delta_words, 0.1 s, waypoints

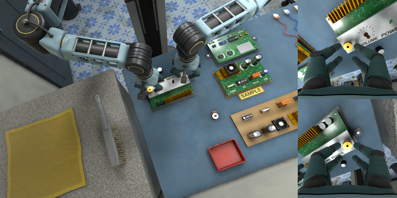R -81 604 272, 2 100 8, -98 0 20, 28, tips 18 -22 131, 19 22 131, -19 20 130, -19 -20 131. L 59 605 321, 2 100 8, -98 0 19, 29, tips 19 23 131, 19 -23 131, -19 -20 130, -19 20 131. Base. Camera 660, -14 93 33, 99 14 0

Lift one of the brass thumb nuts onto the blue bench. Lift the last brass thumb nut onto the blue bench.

R right 12 near 7 cw 48 close 1t500500500i500500500m500501500r500498501 L right 12 near 8 cw 48 close 1t500500500i500500500m500500500r500502500 B500500500
